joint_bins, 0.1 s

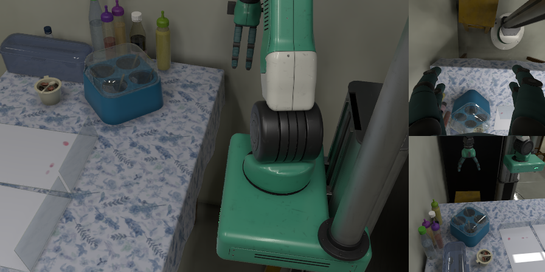R joints 78 28 107 0 45 -168, 158 -445 261, 0 0 -100, 0 100 0, 126, tips 18 -74 147, 18 74 147, -18 74 147, -18 -74 147. Torso joints 866. Camera 148 681 959, 7 -73 -68, -99 -13 4

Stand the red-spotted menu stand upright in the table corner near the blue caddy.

128 128 128 128 128 128 255 128 129 128 128 127 128 128 127 128 128 129 128 128
